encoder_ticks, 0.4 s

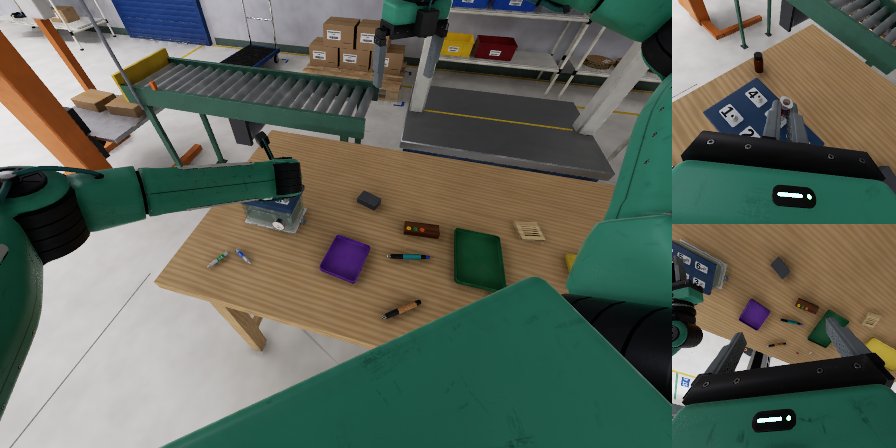R joints 125 53 -111 87 -70 99 -148, 607 -381 433, 0 0 -100, 0 -100 0, 110. L joints 88 1 -110 79 -147 70 -79, 739 -93 165, 82 2 -58, 2 -100 0, 9. Torso joints 698. Camera 127 -31 663, 58 -24 -78, -38 -92 0
3472,2651,790,3043,1252,3174,368,110,3045,2062,797,2943,371,2840,1144,9,698

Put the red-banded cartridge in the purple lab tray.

3473,2652,790,3045,1252,3175,368,110,3061,2067,807,2955,388,2847,1135,0,698
